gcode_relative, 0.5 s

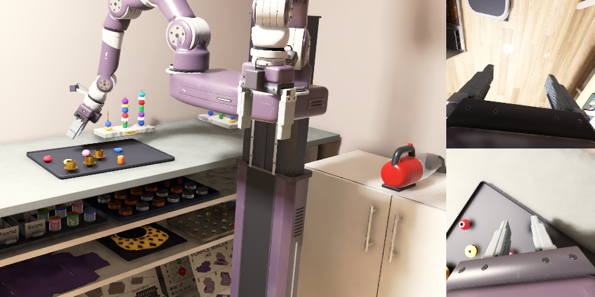R 213 -615 74, 33 -41 -85, -78 -63 1, 39. L 325 364 309, 0 0 -100, 0 100 0, 94. Base. Camera 1077 1025 534, -67 -69 -26, -72 69 5

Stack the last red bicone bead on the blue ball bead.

T1 G91 G1 X102.1 Y46.5 Z-12.6 A0.1 B-0.1 C11.7 S39.1
T2 G91 G1 X0.3 Y0.2 Z-0.1
